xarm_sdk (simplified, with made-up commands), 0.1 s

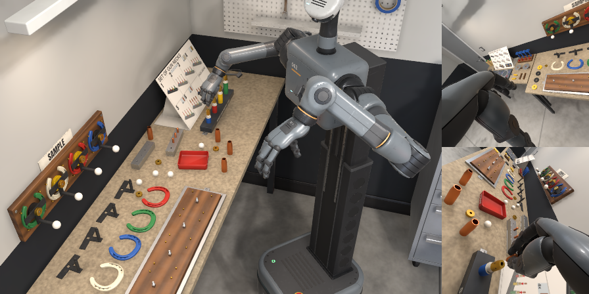R 266 -558 1006, 19 -13 -97, 87 47 10, 0, tips 17 40 123, 24 58 125, 6 51 123, -14 43 56. L 473 380 1430, 0 0 -100, -100 0 0, 96, tips 17 13 122, 29 -106 123, 6 -107 125, -18 -107 121. Base. Camera 1051 1258 2318, -33 -71 -63, -90 44 -3
right.set_servo_cartesian([265.7, -557.8, 1006.3, 174.0, 11.7, 117.2])
right.set_gripper_position(0)
right.move_thumb(16.8, 39.6, 122.9)
right.move_index(24.5, 57.9, 124.6)
right.move_middle(5.6, 51.4, 123.3)
right.move_ring(-13.5, 42.6, 56.4)
left.set_servo_cartesian([473.0, 379.9, 1430.2, 180.0, 0.0, -90.0])
left.set_gripper_position(850)
left.move_thumb(16.9, 12.7, 121.9)
left.move_index(29.1, -106.0, 123.5)
left.move_middle(5.6, -106.9, 124.6)
left.move_ring(-18.0, -107.0, 121.0)
base.move(0.0, 0.0, 0.0)

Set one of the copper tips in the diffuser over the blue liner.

right.set_servo_cartesian([265.2, -557.5, 1006.7, 174.0, 11.7, 117.1])
right.move_thumb(18.7, 48.1, 119.9)
right.move_index(23.5, 50.9, 122.5)
right.move_middle(5.6, 50.2, 122.5)
right.move_ring(-13.3, 41.8, 57.1)
left.set_servo_cartesian([472.3, 380.5, 1430.2, 180.0, 0.0, -90.0])
